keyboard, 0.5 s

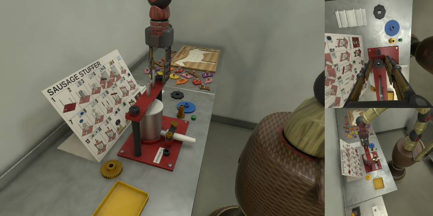R -5 333 691, 1 100 0, 93 -1 -36, 43. Camera 560, 1 58 81, 100 -2 0

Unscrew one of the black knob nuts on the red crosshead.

> w1 i1 e64
